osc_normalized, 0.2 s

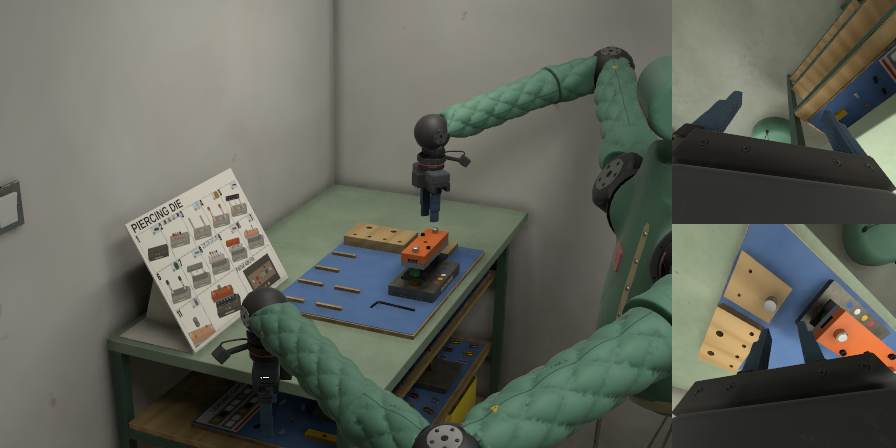R 460 -597 136, 0 0 -100, -39 92 0, 37. L 814 91 -3, 0 0 -100, 0 -100 0, 110. Base. Camera 682 1643 960, 0 -94 -35, -100 0 0

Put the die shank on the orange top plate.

[-0.016, -0.068, -0.050, 0.005, 0.001, 0.588, 0.26, 0.000, 0.000, 0.000, 0.000, 0.000, 0.000, -1.00, 0.000, 0.000, 0.000]
